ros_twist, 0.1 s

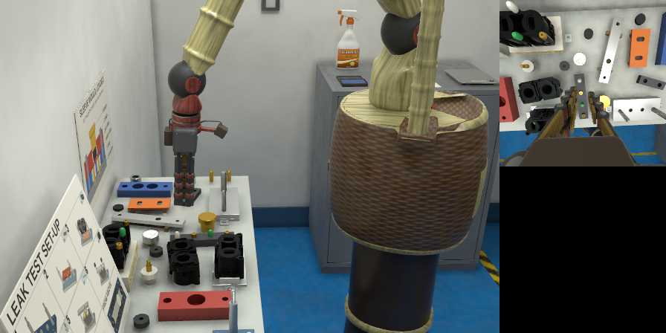R 473 368 983, 6 1 -100, 37 -93 1, 23. Camera -85 1485 1611, 30 -86 -41, -94 -33 0

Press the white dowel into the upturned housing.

twist: {linear: {x: 0.009, y: 0.037, z: -0.110}, angular: {x: -0.03, y: -0.05, z: -0.03}}
gripper: {position: 0.023}
